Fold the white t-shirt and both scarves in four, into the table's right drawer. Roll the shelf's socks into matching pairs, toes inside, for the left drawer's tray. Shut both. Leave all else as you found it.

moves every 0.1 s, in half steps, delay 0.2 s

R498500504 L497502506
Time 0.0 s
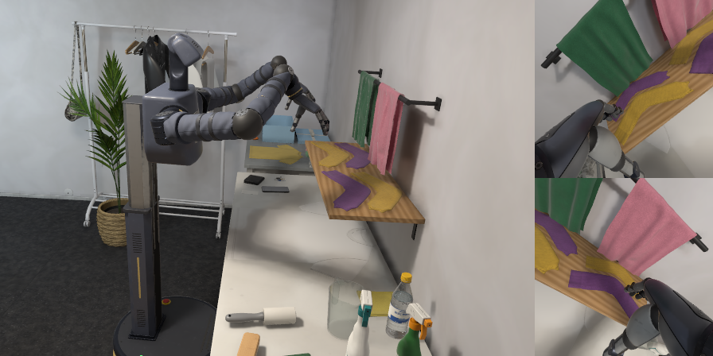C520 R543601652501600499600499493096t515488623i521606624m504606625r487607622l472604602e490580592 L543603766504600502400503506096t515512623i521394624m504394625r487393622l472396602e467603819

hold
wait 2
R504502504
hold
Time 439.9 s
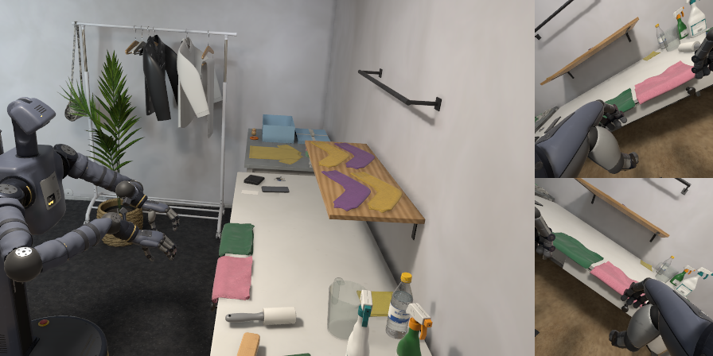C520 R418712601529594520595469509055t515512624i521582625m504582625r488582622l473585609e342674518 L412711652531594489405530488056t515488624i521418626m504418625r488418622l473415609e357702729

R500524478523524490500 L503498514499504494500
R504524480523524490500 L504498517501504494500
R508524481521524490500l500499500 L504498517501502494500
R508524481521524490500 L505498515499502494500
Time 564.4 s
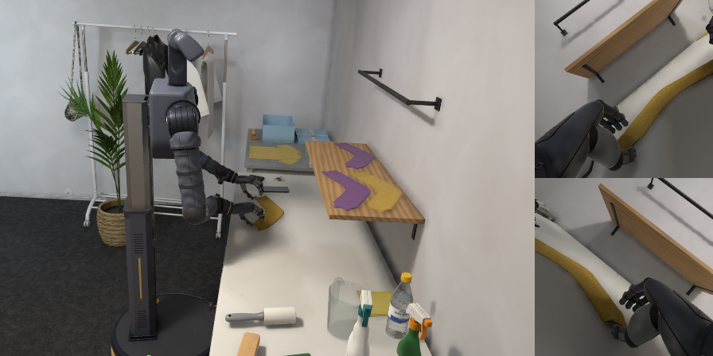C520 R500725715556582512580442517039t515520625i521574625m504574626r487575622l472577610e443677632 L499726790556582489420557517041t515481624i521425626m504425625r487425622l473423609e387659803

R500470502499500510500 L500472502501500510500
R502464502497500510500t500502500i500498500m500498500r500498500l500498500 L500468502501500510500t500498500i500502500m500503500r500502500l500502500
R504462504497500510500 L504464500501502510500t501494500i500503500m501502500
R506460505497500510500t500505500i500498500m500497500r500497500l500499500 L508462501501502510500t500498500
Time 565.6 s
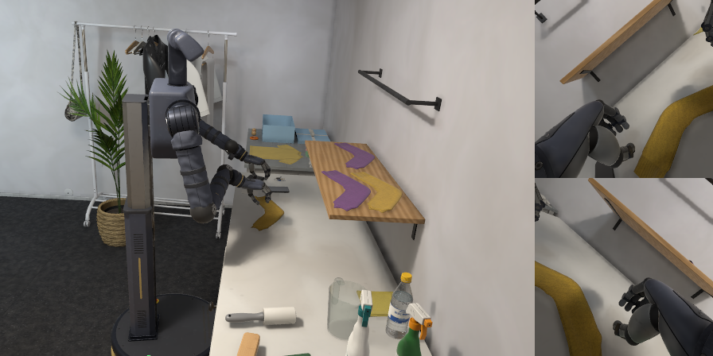C520 R508697715536593507591463519025t515528624i521568625m504567625r487566622l472569610e454675634 L507698788536593493409536518026t515473624i521434625m504432626r487434622l473432609e401631829

Rt500499500i501500500m500499500 L500502502500500500500t500496499i500502500m500501500
Rt501509498i500495500m500497500 Lt501488497i500506498m500504499
R500504502t502516494i500491498m500495499 Lt499504501i500497500m500501500
Rt500496501i500502500m500501500
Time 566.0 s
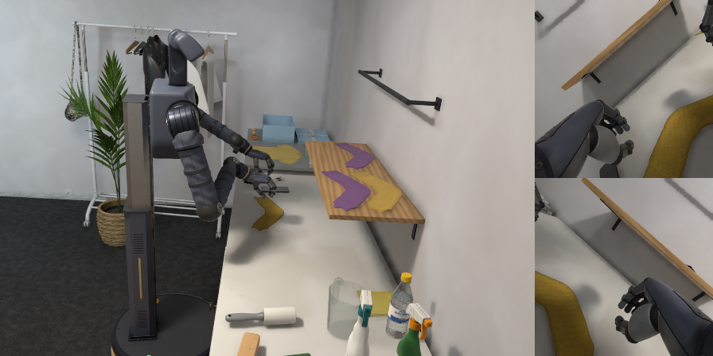C520 R510693716533594507592466519014t516534622i521564624m504564624r487565622l472567610e455674635 L509694788534594494408534518015t516466623i521438625m504435625r487435622l473433609e402629830

Rt499489503i500504501m500503501 Lm500499501
Rt498485505
R500506502
hold
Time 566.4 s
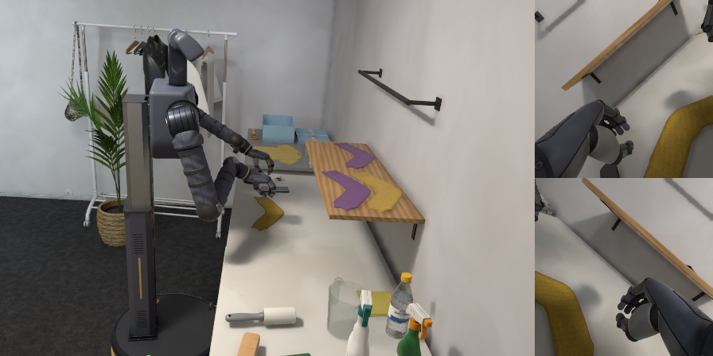C520 R510693716533594507592466519016t516533623i521563625m504564625r487565622l472567610e455674635 L510694788534594494408534518019t515470624i521436625m504436625r487435622l473433609e402629830

R502506502
hold
hold
R508462503500500496500t500502500r500498500l500498500 L508464503498500498500i500499500m500501499r500503500l500502500
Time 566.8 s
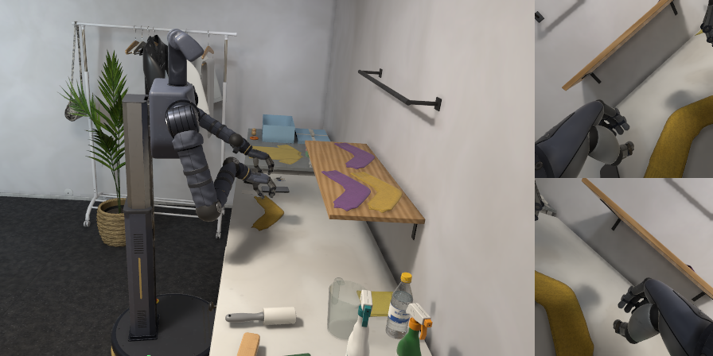C520 R511694716533594507592466519020t515529625i521564625m504564625r487565622l472567610e455674635 L510694788534594494408534518020t515470624i521436625m504436626r487435622l473433609e402629830

R516420504501500494500t501508498i500497499m500498499r500496500l500496500e527486472 L516422504499500494500t501493499i500502500m500503499r500504500l500504500
R522404506501500492500t500504500i500498500m500497500r500497500e538484480 L522406504499500494500t500497501m500504500l500503500
R528412505501500492500t500506499i500498500m500498500r500496500l500496500e538484482 L526414505499500494500t500497500i500503500m500504500r500504500l500504500
R534418505501500492500t501514496i500494499m500497499e538482482 L532420505499500492500t500499500i500503500m500503500l500503500
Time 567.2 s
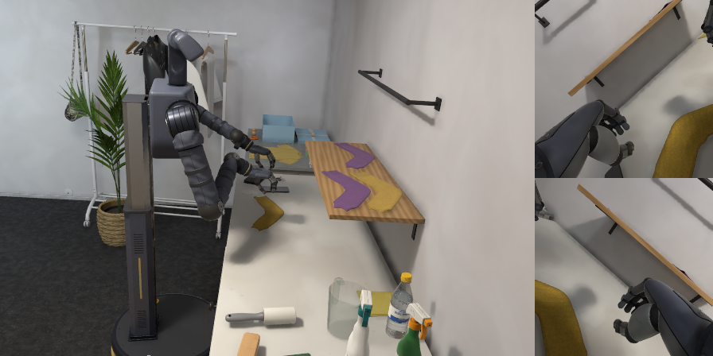C520 R513682716536593508591463519015t515533624i521563625m504564625r487562622l472565610e461673637 L512682787537593493409537518016t515468624i521436625m504437625r487437622l473435609e403621833

R538422506501500494500t500503500i500497500m500495500r500496500l500496500e538480482 L536424505499500492500t500496500i500503500m500504500r500504500l500504500
R540428504503500494500i500497500e538478480 L540428504499500492500i500504500
R544432504503500492500t499496503i500499501r500495500l500494500e539478476 L542434504497500494500t500497500i500504500m500505500r500506499l500505500
R548440505501502492500t500500501i500497500m500495500r500495500l500494500e537478475 L546442502497502494500t500496500i500504500m500505500r500506499l500505500
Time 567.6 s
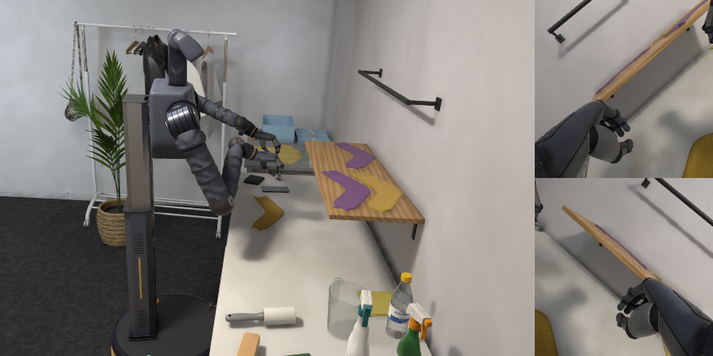C520 R520664716541591509589458519003t516541622i521559624m504559625r487558622l472561610e470669643 L520664788542591493411542518009t515465624i521440625m504442625r487441622l473439609e407615835

R550448507501502492500t500503500i500497500m500495500r500494500l500494500 L550450505499502492500t500496500i500504500m500505500r500506500l500505500
R556454507503500492500t500505500i500496500m500495500 L554456505499500492500t500496500i500504500m500504500l500504500
R562458508503500494500i500497500m500496500 L558460506499500494500t500496500i500504500m500503500
R570460507501500494500i500496500 L568462505499500494500i500504500
